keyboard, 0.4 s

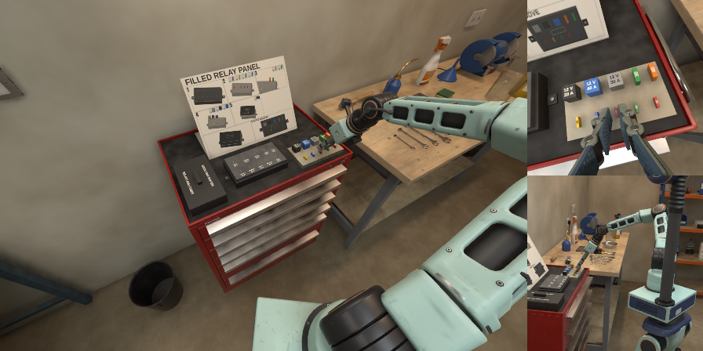R 229 545 619, -25 86 44, 88 1 47, 14. Camera 609, 0 76 65, 100 0 0

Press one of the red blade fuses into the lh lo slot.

> a3 f18 w7
